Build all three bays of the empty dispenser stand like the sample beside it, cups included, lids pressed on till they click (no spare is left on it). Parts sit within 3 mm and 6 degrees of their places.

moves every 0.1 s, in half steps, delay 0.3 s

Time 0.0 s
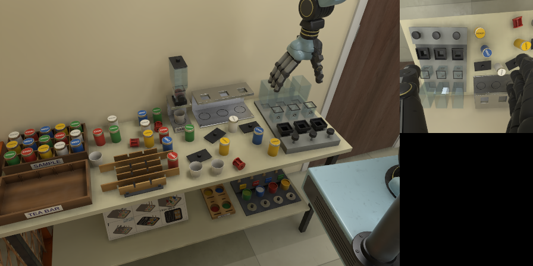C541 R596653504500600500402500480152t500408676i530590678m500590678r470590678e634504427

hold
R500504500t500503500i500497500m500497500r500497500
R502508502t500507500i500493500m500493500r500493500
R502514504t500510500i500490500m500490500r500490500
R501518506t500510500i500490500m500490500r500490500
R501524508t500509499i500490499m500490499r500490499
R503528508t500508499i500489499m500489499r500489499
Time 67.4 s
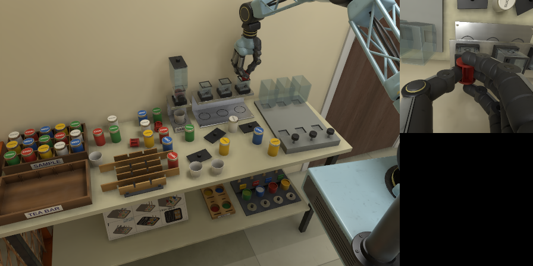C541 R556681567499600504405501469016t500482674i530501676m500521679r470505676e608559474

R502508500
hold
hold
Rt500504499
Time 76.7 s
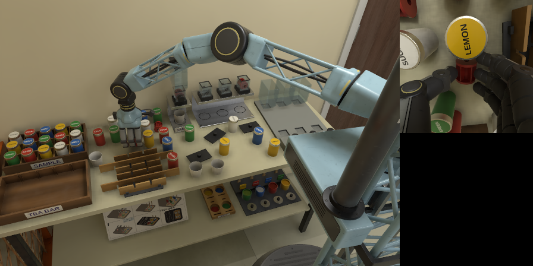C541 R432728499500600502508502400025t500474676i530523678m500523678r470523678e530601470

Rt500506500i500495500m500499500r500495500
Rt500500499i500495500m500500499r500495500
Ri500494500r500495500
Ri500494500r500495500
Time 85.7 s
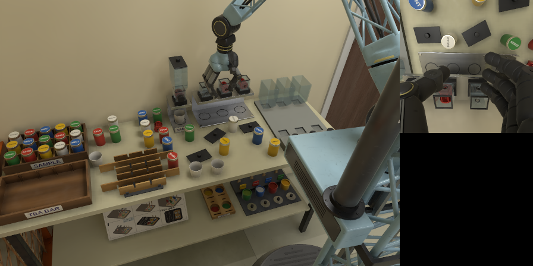C541 R524680527500600502404501472055t500460676i530538678m500538678r470538678e588526474

R394532453500502500500
R394532453500504500500
R394532453
R393532455500502502500
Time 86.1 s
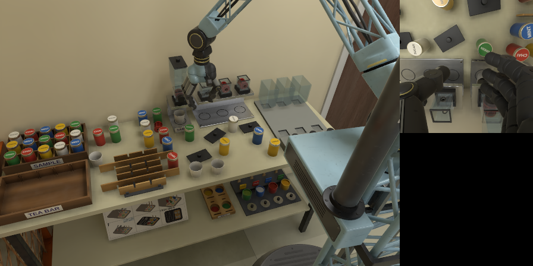C541 R502687516500600501404501473055t500460676i530538678m500538678r470538678e573533472

R393532457500502502500
R393534465
R390536477500502502500
R392538499500504502500
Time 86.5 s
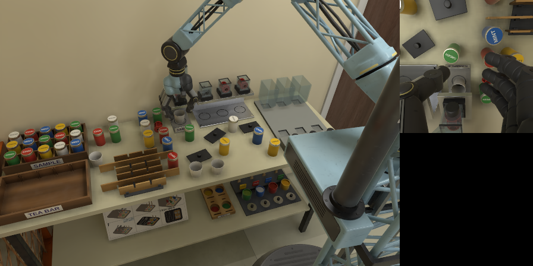C541 R479694506501600501403501476055t500460676i530538678m500538678r470538678e557543469

R396540523
R409540550502504502500
R428534570
R454524572502502502500
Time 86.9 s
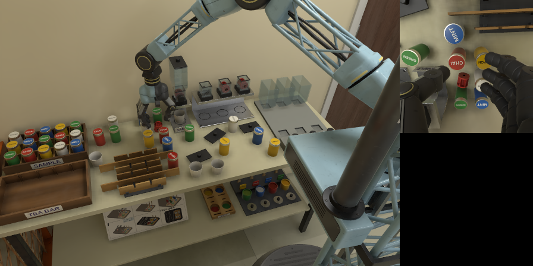C541 R456701503501600500402501478055t500460676i530538678m500538678r470539678e542558466

R475516560
R489508537
R496502518
hold
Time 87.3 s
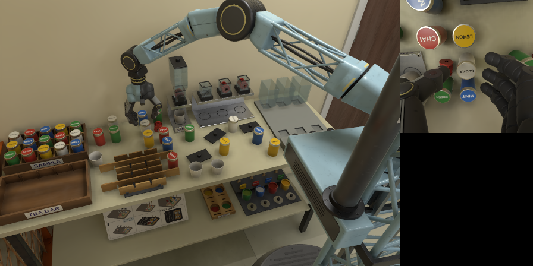C541 R443708516501600500402501480055t500460676i530538678m500538678r470539678e533581469

hold
hold
hold
hold
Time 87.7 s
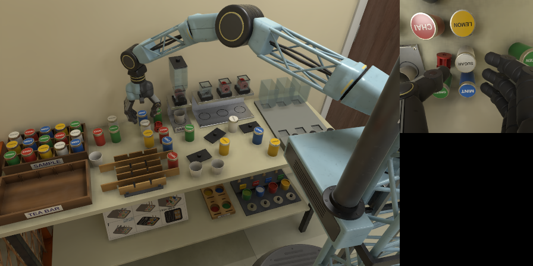C541 R442709520500600501402500480055t500460676i530538678m500538678r470539678e533587470

hold
R502498502
hold
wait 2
R502518496498502500500
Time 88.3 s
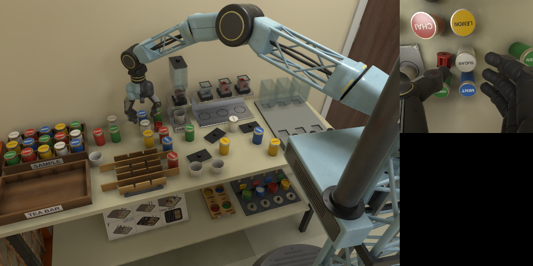C541 R442709520500600501402500480055t500460676i530538678m500538678r470539678e533586470

R503534492
R503542492
R500536496
R502534498
R502530500
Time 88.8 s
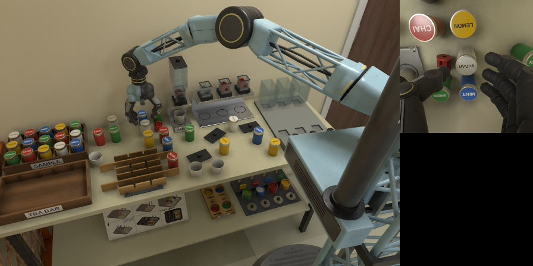C541 R442712519500600500402500480055t500460676i530538678m500538678r470539678e532589471

R500518500
hold
hold
Rt500502500i500498500m500498500r500498500
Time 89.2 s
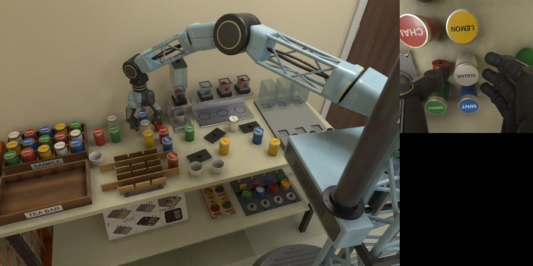C541 R442720519500600500402500480055t500460676i530538678m500538678r470539678e531593471

R500498500498500500500t500505500i500494500m500494500r500495500
Rt500508500i500491500m500491500r500492500
R502500500t500510500i500494500m500495500r500490500
Rt500505500i500495500m500495500r500495500
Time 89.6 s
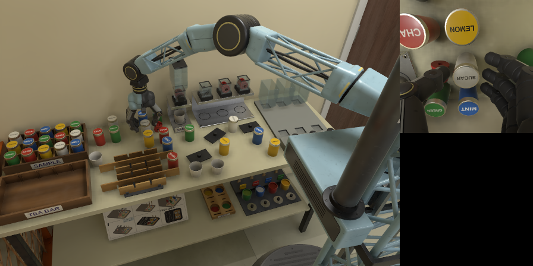C541 R442720519500600500402500480054t500460676i530538678m500537678r470538678e531594471

Rt500499500i500495500m500499500r500495500
Rt500502499i500498499m500497499r500500499
Rt500506498i500498499m500495498r500499499
R500498500t500511497i500497499m500494498r500498499
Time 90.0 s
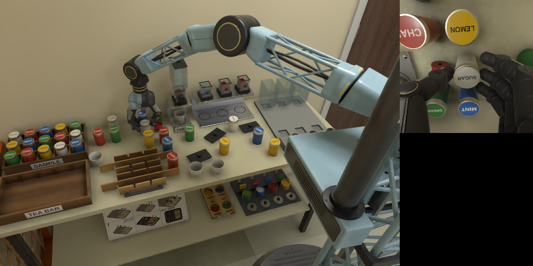C541 R442720519500600499402500480041t500467676i530530678m500532679r470529678e532595471

R494492497
R487486493m500492499r500497500
R479488486t500507499i500498500
R471496484m500489498
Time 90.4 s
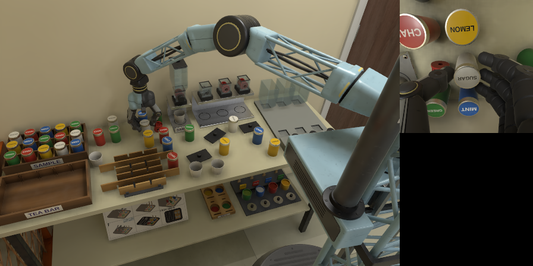C541 R442720519500600499402500480039t500469675i530527677m500532678r470527677e531595471

R467502483i500498500r500498500
R469502483t500507499m500487498
R483506491
R492508495
